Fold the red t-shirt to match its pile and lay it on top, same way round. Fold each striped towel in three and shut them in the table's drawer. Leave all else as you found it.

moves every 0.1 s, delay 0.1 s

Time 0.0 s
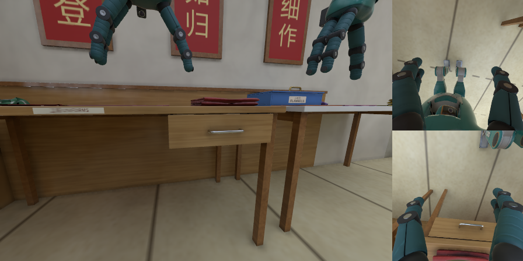C511 R574482323500600500407500463126t500425646i512574647m488574647e627446274 L478480313500600501593500538126t500575645i512426647m488426647e412435280 E478510

hold
R500499500 L500499500
R500495500e501501502 L500495500e500499501
R500490500e501499504 L500490500e501496501
R500486500e501494504 L500485500e501492500
R500483499e501490503 L500482499e502488499
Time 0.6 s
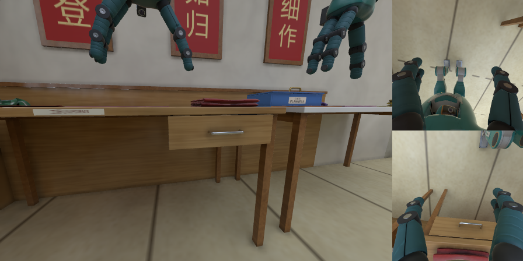C511 R574481323500600500407500463126t500425646i512574647m488574647e627448275 L478479313500600501593500538126t500575645i512426647m488426647e412436280 E478510

R500479500e500488504 L501478499e503485498
R500478500e499489505 L501478500501500500500e503485498
R500480500501500500500e500490504 L500480500e502486499
R500480500e500486503 L500480500e502484498
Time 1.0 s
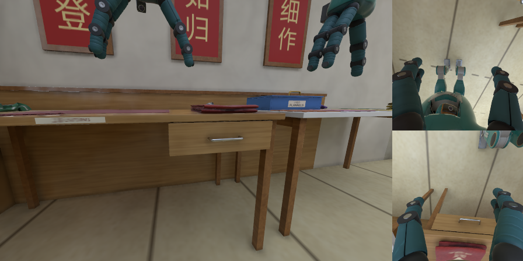C511 R574480322500600500407500463126t500425646i512574647m488574647e627450277 L478477313500600501593500538126t500575645i512426647m488426647e413437279 E478510

R500480500500500500500e500483502 L500480500e502482498
R500478500e499481502 L499479500e502481498
R500478500e499480501 L500478500e503480497
R500482500e500483500 L500481500e502482498
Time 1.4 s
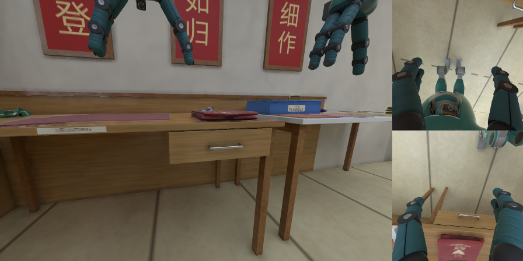C511 R574479322500600501407500463126t500425646i512574647m488574647e627453278 L478477312500600502593500538126t500575645i512426647m488426647e414438278 E478510

R500481500e500483501 L500481500e502482498
R500478501e500481501 L500478501e503480497
R500479500e499481500 L500479500e503480497
R500482500e500484500 L500482499e502483498
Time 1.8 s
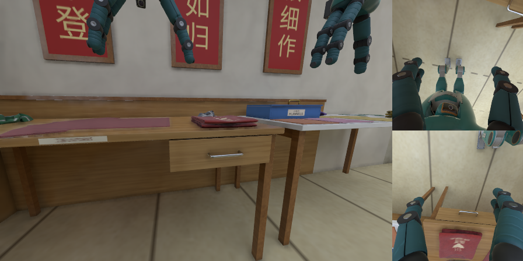C511 R575479322500600501407500463126t500425646i512574647m488574647e627453277 L478476312500600502593500538126t500575645i512426647m488426647e416438276 E478510

R500481500e500483500 L500481500e502482498
R499480500e501480499 L500480500e502480497
R500479499e501478498 L500479500e502479496
R500477500501500501500e501477497 L500477500501500500500e503477496
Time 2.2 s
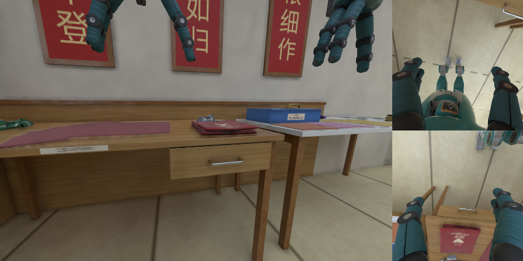C511 R575479321500600501407500463126t500425646i512574647m488574647e627453277 L479476311500600501593500538126t500575645i512426647m488426647e417438274 E478510

R500477500e501476497 L500476500e503476495
R500478499e500474496 L501477499e504475494
R500480500e500476497 L501480499e504478494
R500480500e500476497 L500480499e504479494
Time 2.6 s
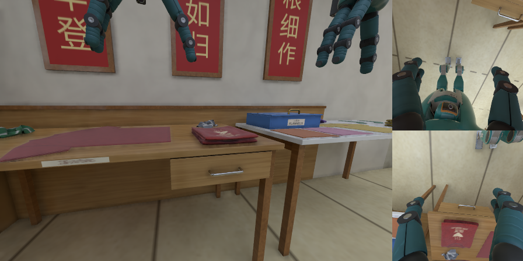C511 R575479319499600502407500463126t500425646i512574647m488574647e628453274 L479476309500600502593499538126t500575645i512426647m488426647e418438270 E478510

R499479500e501473495 L500479500e504477493
R500478499e500470493 L500477500501500501500e505475491
R500480499e500472493 L500481500e505478491
R500483499e500475494 L500484499500500500500e505481492
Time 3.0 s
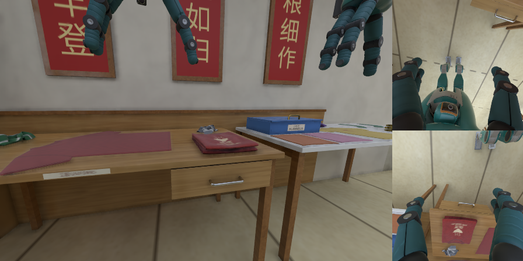C511 R576481318499600502407500464126t500425646i512574647m488574647e628452271 L480478308499600503593500538126t500575645i512426647m488426647e421439266 E478510

R500482500e500473493 L500483500e506481490
R500483500e499468490 L500482500e508480488
R499484500e498463488 L500485500e510480487
R499489501499500500500e496460486 L500490501499500500500e512483486
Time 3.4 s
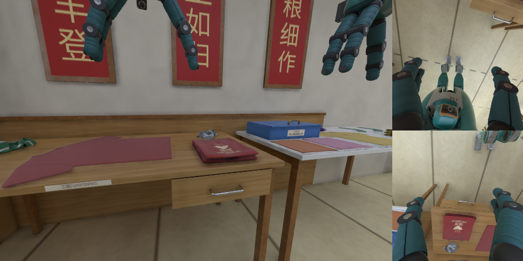C511 R576484317499600502407500464126t500425646i512574647m488574647e629451267 L480481307499600503593500538126t500575645i512426647m488426647e424441261 E478510

R499494502e495467489 L499495502e510490489
R500499502499500500500e495480494 L499500502499500499500e506498495
R500502502 L499505502498500499500e501504501
R499500501500500500500
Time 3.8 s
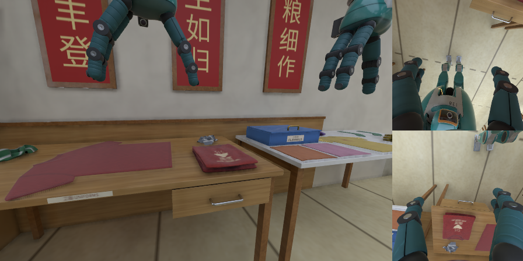C511 R576491317500600500407500464126t500425646i512574647m488574647e626446262 L480488307500600501593500538126t500575645i512426647m488426647e428447256 E478510

L500497500
hold
hold
E509508
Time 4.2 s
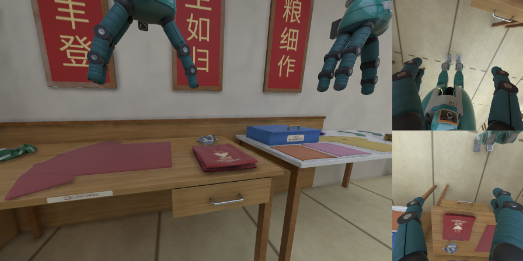C511 R576490317500600500407500464126t500425646i512574647m488574647e626446263 L480488307500600500593500538126t500575645i512426647m488426647e428447257 E478510

E532528
E560553
E580570
E578568
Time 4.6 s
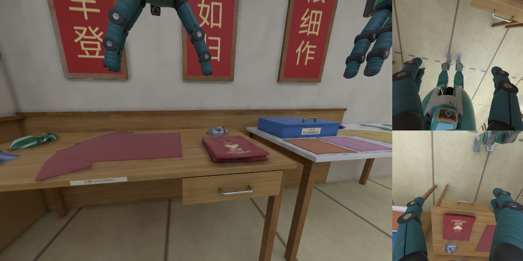C517 R585488308500600500403500474126t500425646i512574647m488574647e630444248 L489486309500600500596500528126t500575645i512426647m488426647e432445264 E484516

E555548
hold
hold
hold
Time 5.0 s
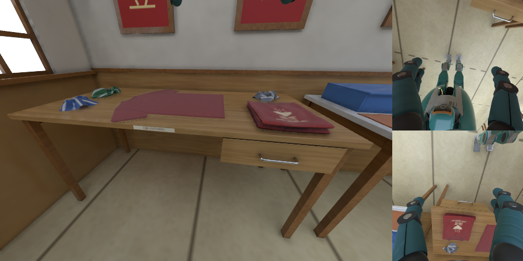C530 R604482282500600500400500501126t500425646i512574647m488574647e631438213 L512480309500600500600500501126t500575645i512426647m488426647e444439281 E499529

hold
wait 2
E498499
E484498
E456495
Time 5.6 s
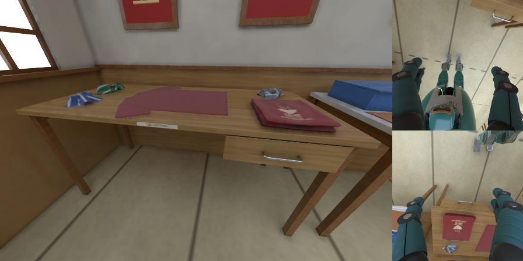C531 R605482281500600500400500502126t500425646i512574647m488574647e631438211 L513480309500600500600500500126t500575645i512426647m488426647e445438281 E500530

E422492
E392488
E376486
E376486
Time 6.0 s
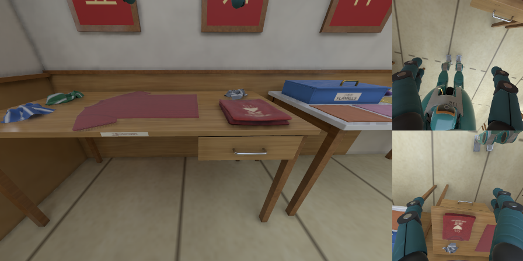C529 R587483307500600500403500475126t500425646i512574647m488574647e630439247 L490480309500600500597500526126t500575645i512426647m488426647e432439265 E485528

E394489
E427492
hold
hold
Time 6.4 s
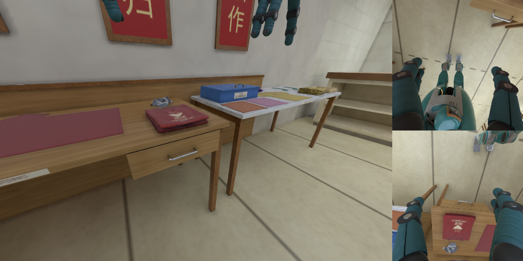C526 R540484338500600500425500434126t500425646i512574647m488574647e606440304 L453482296500600500574500567126t500575645i512426647m488426647e422440230 E457525

hold
hold
hold
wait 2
B502501500
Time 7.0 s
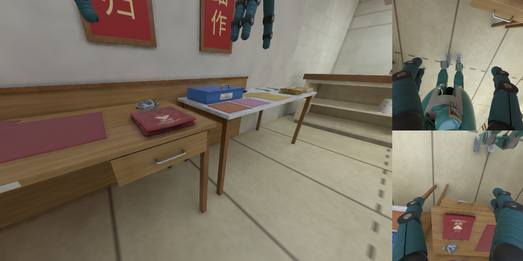C526 R533484340500600500429500430126t500425646i512574647m488574647e601440310 L449482293500600500570500571126t500575645i512426647m488426647e421440226 E454525

B507503498
B515506497
B523509495
B530513494
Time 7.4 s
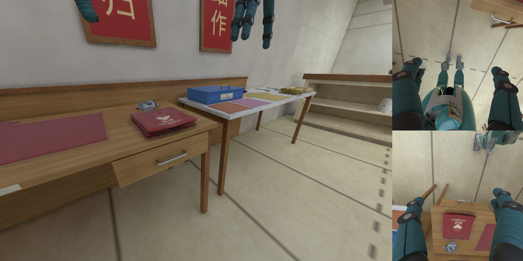C526 R533484340499600500429500430126t500425646i512574647m488574647e602440310 L449482293499600500570500571126t500575645i512426647m488426647e422440226 E454525

B537516492
B543518491
B548520490
B553522489
